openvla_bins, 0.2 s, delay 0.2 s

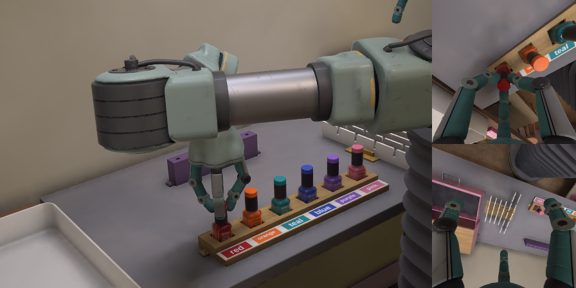R 433 -242 1246, 7 91 41, -91 22 -34, 142, tips 0 -82 147, 71 41 147, -71 41 147. L 8 106 1080, 7 91 41, 88 -25 41, 16, tips 0 15 145, 13 -8 146, -15 -9 145. Base. Camera 616, -6 -91 -41

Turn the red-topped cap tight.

128 128 128 128 128 128 255 128 128 128 128 128 128 128 128 128 128 127 128 131 169 147 1 128 127 128 127 129 127 129 129 127 128 128 128
